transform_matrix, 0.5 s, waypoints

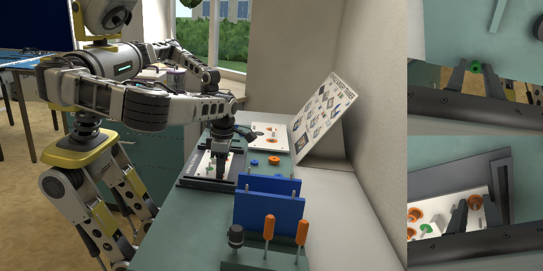R 440 -65 46, 0 0 -100, 4 -100 0, 27. L 309 371 31, 0 0 -100, 4 -100 0, 30. Base. Camera 567 -849 496, -21 90 -39, 97 24 2
right matrix: 0.999 0.037 0.000 0.440 0.037 -0.999 0.003 -0.065 0.001 -0.003 -1.000 0.046; gripper: 0.027
left matrix: 0.999 0.040 -0.003 0.309 0.040 -0.999 0.000 0.371 -0.003 -0.001 -1.000 0.031; gripper: 0.030
base: 0.000 0.000 0.000

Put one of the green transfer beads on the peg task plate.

right matrix: 0.999 0.036 0.000 0.440 0.036 -0.999 0.004 -0.065 0.001 -0.004 -1.000 0.046
left matrix: 0.999 0.040 -0.003 0.309 0.040 -0.999 0.001 0.371 -0.003 -0.001 -1.000 0.026; gripper: 0.000
